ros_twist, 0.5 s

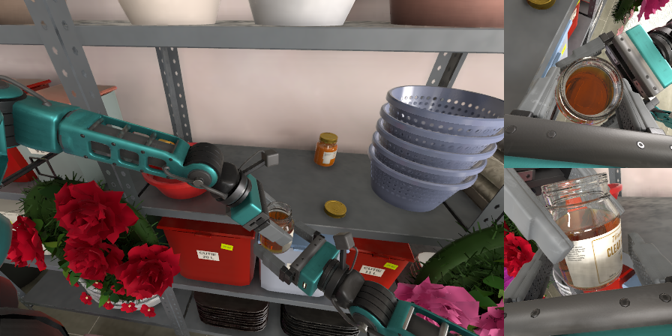R 421 173 956, 23 97 -1, 97 -23 1, 94. L 425 167 993, 40 -54 -74, -80 -60 0, 67. Camera 116 46 1357, 71 43 -56, 52 -85 0

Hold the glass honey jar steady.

right_twist: {linear: {x: 0.004, y: 0.020, z: 0.000}, angular: {x: 0.00, y: 0.00, z: 0.00}}
right_gripper: {position: 0.094}
left_twist: {linear: {x: 0.000, y: 0.000, z: 0.000}, angular: {x: 0.00, y: 0.00, z: 0.00}}
left_gripper: {position: 0.057}
